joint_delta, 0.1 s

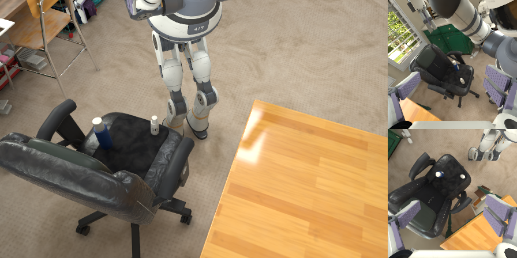R joints 170 -19 -94 81 37 -115 -77, 277 -378 1131, 0 0 -100, 0 100 0, 120. L joints 158 52 88 109 -15 -59 117, 287 17 1137, -15 -87 -46, -87 34 -35, 120. Torso joints 367. Camera 1081 -514 1687, -52 27 -81, 42 91 4

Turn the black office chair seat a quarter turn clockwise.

R497502502501498501499500
